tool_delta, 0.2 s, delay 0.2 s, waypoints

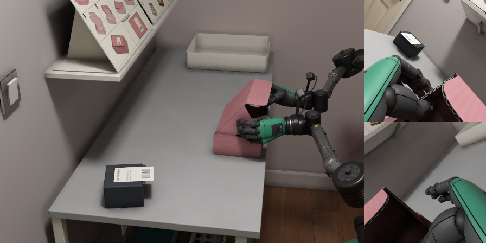R 253 796 1731, -95 18 -24, -26 -11 96, 96, tips 15 -11 123, 21 104 125, 4 105 125, -12 105 122, -28 104 102. L 177 782 1517, -79 17 59, 60 7 79, 0, tips 15 -38 124, 22 -54 124, 4 -53 126, -12 -51 120, -28 -51 109. Base. Camera 1706, -1 45 89, 100 2 0

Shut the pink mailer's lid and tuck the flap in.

R508519473505480487500t500500500i500501500m500500500r500500500l500500500 L496500502499498500500t497486495i499509496m500506497r500500500l500499501 B501500500
